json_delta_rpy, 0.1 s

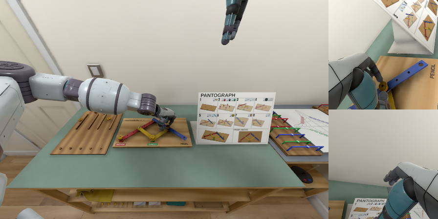R 689 -14 528, 0 0 -100, 99 -11 0, 119, tips 21 -14 152, 30 130 154, 6 130 155. L 655 176 46, -1 -2 -100, -93 38 0, 15, tips 24 -33 134, 26 -83 135, 9 -54 93. Base. Camera 210 30 568, 72 27 -63, 35 -94 0

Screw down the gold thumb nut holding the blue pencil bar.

{"left": {"position": {"x": -0.6, "y": 0.6, "z": -0.8}, "rotation": {"roll": 0.3, "pitch": 0.1, "yaw": 9.3}}}
